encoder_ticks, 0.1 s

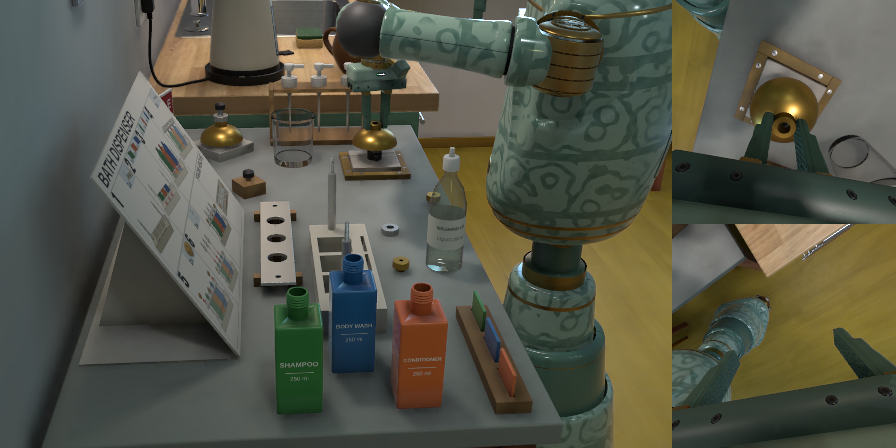R joints 50 126 -28 136 157 -106 57, 215 -410 262, 1 0 -100, 0 -100 0, 110. L joints 99 5 -99 95 -115 97 1, 386 -47 100, 0 0 -100, 87 50 0, 25. Torso joints 408. Base. Camera 106 1564 651, 20 -88 -43, -97 -22 1
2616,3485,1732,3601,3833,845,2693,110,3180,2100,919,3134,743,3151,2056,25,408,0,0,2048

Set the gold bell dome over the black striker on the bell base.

2616,3485,1732,3601,3833,845,2693,110,3162,2099,907,3132,731,3135,2064,0,408,0,0,2048
